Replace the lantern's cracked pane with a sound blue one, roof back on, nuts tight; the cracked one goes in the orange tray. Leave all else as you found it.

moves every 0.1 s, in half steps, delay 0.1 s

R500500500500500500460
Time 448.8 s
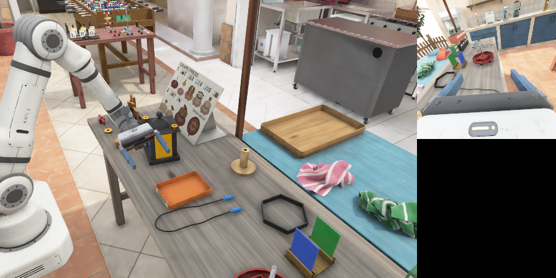C533 R456645439559526423419511442110e394553441

R502496511507504500460
R504492531519512502460
R508488546528518503460
R510488550531522506460
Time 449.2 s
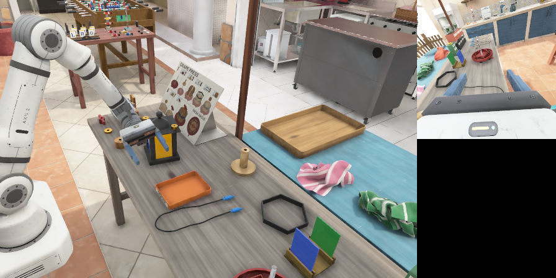C533 R457644444554533423416516448089e393553440

R510488553532522504460
R509490554532520504463
R510490557532520504500
R511490556532522504500
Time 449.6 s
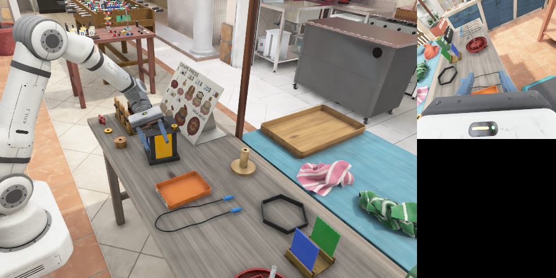C533 R459642455541552425409523466053e394553439

R511490556532522504500
R510492557532520504500
R510492557532520504500
R510492557532522504500
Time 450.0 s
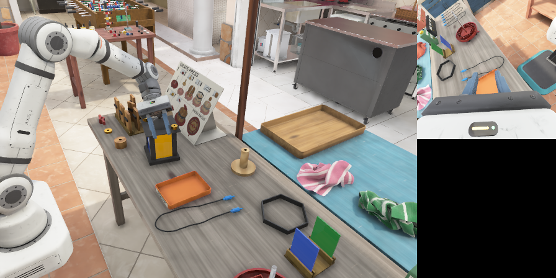C533 R461640467528570434404526487038e397554440

R511492558532522504500
R510494560532520504500
R509494562532520504500
R512494561532522504500
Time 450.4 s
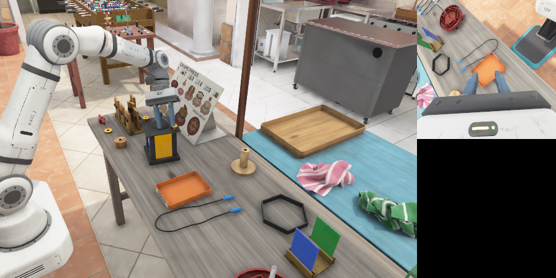C533 R463638480516584448403524508038e400556442

R512494561532522504500
R512496561532520504500
R510494563532520504500
R510494563533522502500
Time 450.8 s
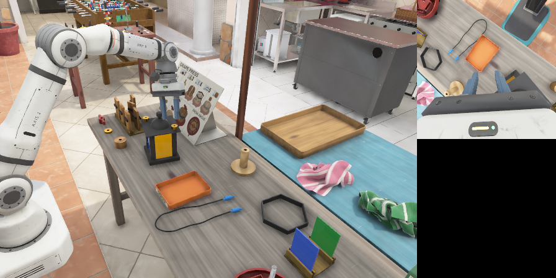C533 R466637493507594467405517527038e404559443

R513496562532522504500
R512496564532520504500
R512496561530518503500
R510496553528518503500
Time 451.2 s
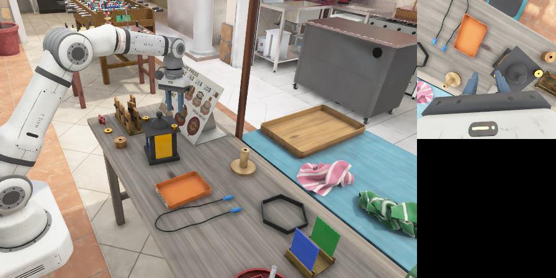C533 R469636507501599489411506544038e407561445

R508496536519514502500
R505498516510506500500
hold
R498498499
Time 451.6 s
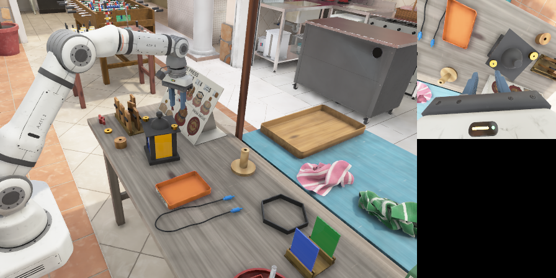C533 R470635513500600500414500552038e409562445

hold
hold
R495522504500508500497
R490548510500516500500
R484576518500524500500
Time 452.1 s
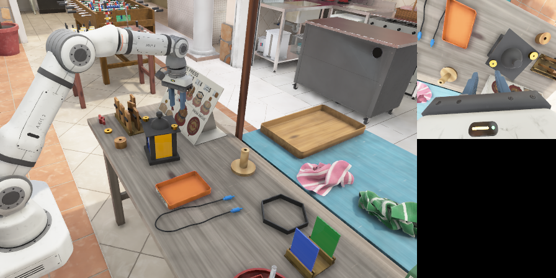C533 R470636513500600500415500553038e409562445

R483588520500530500500
R485588516500530500500
R490576510500524500500
R494558505500514500500
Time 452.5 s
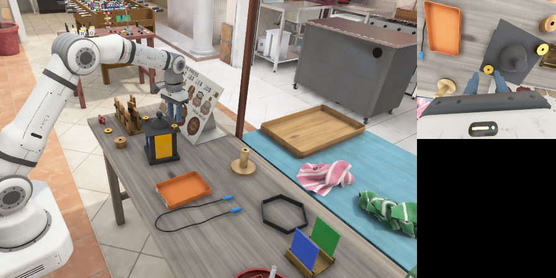C533 R467653517500600500427500569035e410566450

R499538502
R500520500
hold
hold
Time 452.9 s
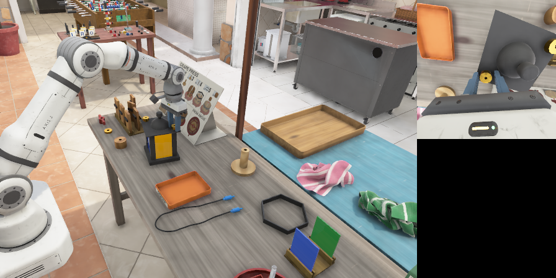C533 R466663518500600500432500573035e411569452

hold
hold
R500498500500500500465
hold
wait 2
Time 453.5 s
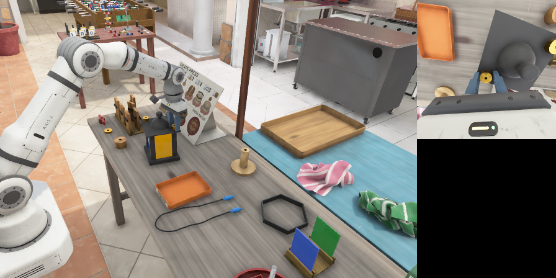C533 R466663518500600500432500573027e411569452

hold
hold
R499500502500494500500
R499500502500458500500
R499500502500418500500
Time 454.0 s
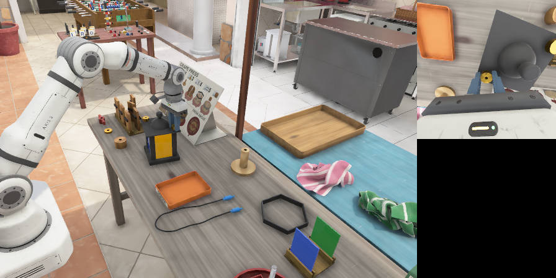C533 R466663518500600500431500572024e411569452

R499500502500396500500
R499500502499392502500
R499500502499394502500
R500500500499394502500
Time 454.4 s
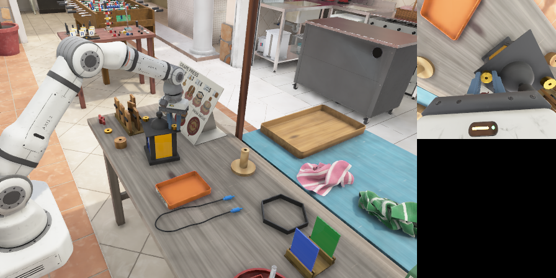C533 R466663518500600500401500514024e411568452

R500500500499392502500
R500500500499392502500
R500500500499394502500
R500500500499394502500
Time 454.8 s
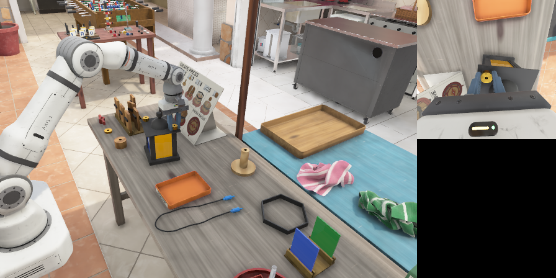C533 R466663518500600500419500441024e411568452

R500500500499394502500
R502500501499394502500
R502500501499392502500
R502500501497392500500
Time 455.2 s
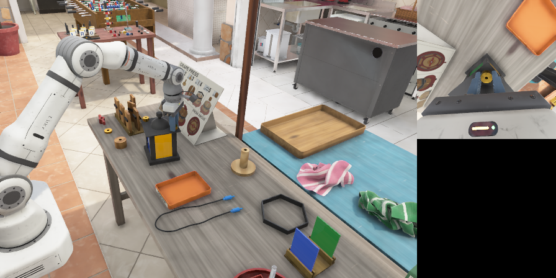C533 R466663518500600501482501402024e411568452

R502500501497394500500
R500500503497400500500
R500500503500436500500
R500500503500476500500
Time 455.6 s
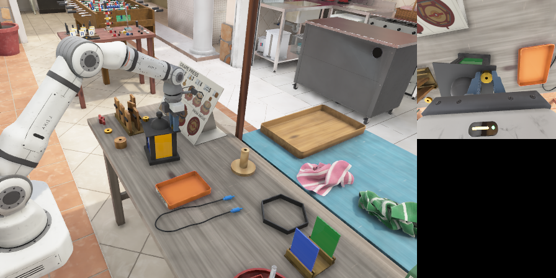C533 R466663517500600500555500416024e411568452

R500500503500496500500
hold
hold
R500500500500500500500
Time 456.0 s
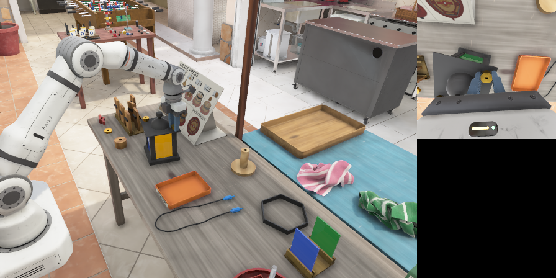C533 R466663517500600500564500423024e411568452

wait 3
R500500500500500500510
R500500500500500500508
hold
hold
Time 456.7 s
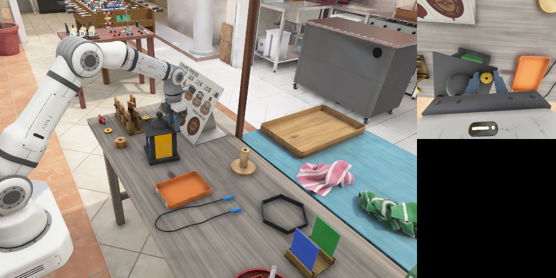C533 R466663517500600500564500424032e411568452

R500500500500504500500
R500500500500538500500
R499500502500578500500
R499498502500602500500
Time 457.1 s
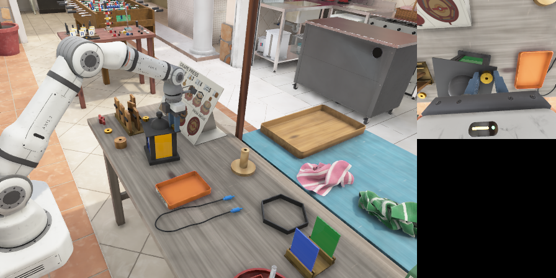C533 R466663517500600500549500413032e411568452

R500498500501608498500
R500498500501608498500
R500500500500608500500
R500500500500608500500
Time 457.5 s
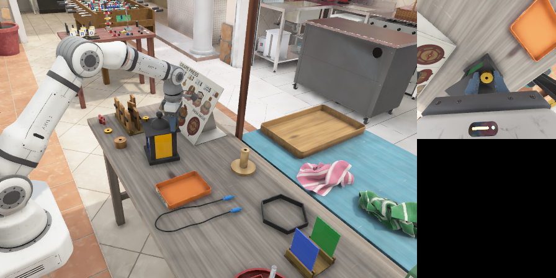C533 R466662518500600500475500403032e411568452

R501500498500608500500
R501498498501610498500
R500500500501610498500
R499500502500608500500
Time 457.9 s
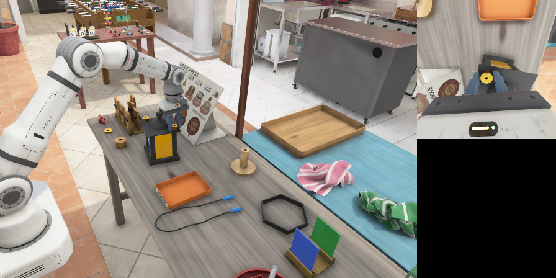C533 R466663518500600500413500450032e411568452

R498500499500608500500
R501500498500608500500
R500498500500608500500
R500500500500608500500
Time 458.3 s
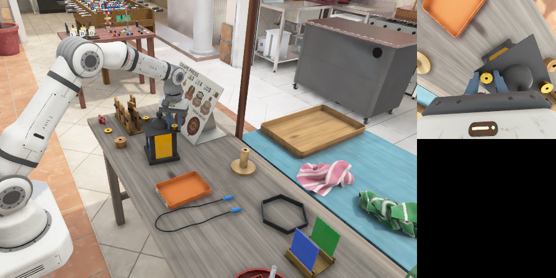C533 R466663518500600500403500525032e411568452

R500500500501608498500
R500500500501610498500
R500498500501610498500
R498500499500608500500
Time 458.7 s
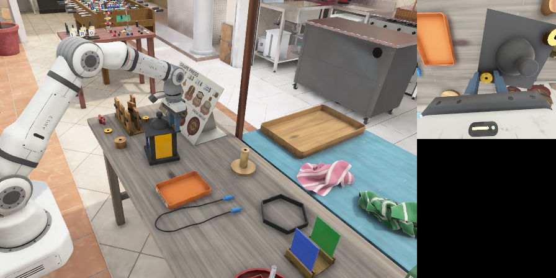C533 R466663518500600500450500586032e411568452

R498500499500608500500
R500500500500608500500
R500498500501608498500
R500498500501608498500
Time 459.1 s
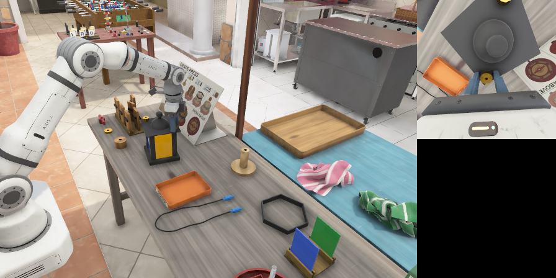C533 R466663518500600500525500597032e411569452

R500498500501608498500
R500500500500610500500
R501500498501610498500
R501500498501608498500
